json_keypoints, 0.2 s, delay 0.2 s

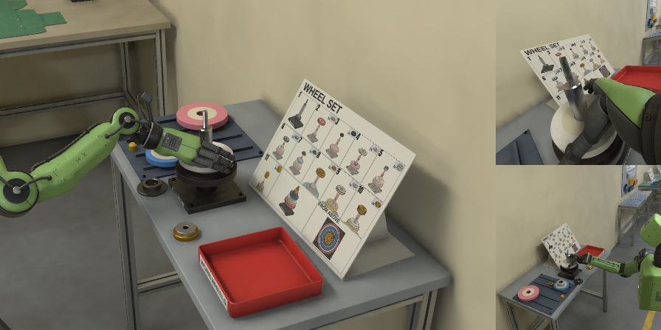R 624 -495 101, 77 4 -64, 14 -99 9, 96, tips 16 -33 109, 21 126 111, 4 126 112, -12 127 109. Base. Camera -338 -1612 930, 61 62 -50, 72 -69 2
{"arm": {"points": [532.2, -500.4, 177.9, 616.4, -437.9, 95.6, 632.1, -552.3, 106.6], "thumb": [16.5, -33.3, 109.3], "index": [21.0, 125.6, 110.8], "middle": [4.0, 126.3, 111.8], "ring": [-12.4, 126.6, 108.5]}, "base": [0.0, 0.0, 0.000]}

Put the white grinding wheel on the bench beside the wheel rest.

{"arm": {"points": [531.8, -501.7, 178.1, 616.0, -439.7, 95.4, 631.6, -554.1, 106.9], "thumb": [14.6, -20.3, 118.5], "index": [21.0, 111.7, 120.7], "middle": [3.9, 121.2, 115.8], "ring": [-12.6, 119.3, 113.8]}, "base": [0.1, 0.0, 0.000]}
